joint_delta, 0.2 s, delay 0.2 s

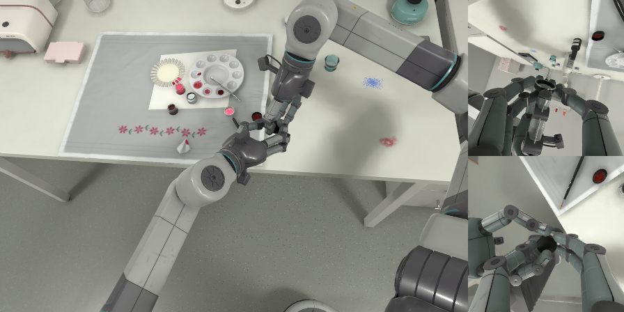R joints -20 78 47 101 -72 97 -75, 462 -454 194, 5 42 -91, -11 -90 -42, 25, tips 0 -22 145, 12 19 146, -12 20 146. L joints 101 -16 -103 61 -35 23 45, 464 -447 191, -11 -90 -43, 97 -2 -22, 23, tips 0 22 145, 12 -23 147, -12 -14 144. Torso joints 145. Camera 290 -124 855, 29 -30 -91, -85 -52 -10

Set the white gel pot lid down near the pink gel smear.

R500491502494493506489485t500507498i500496499m500494499 L518538501549494495515511t500507500i500494500m500491501
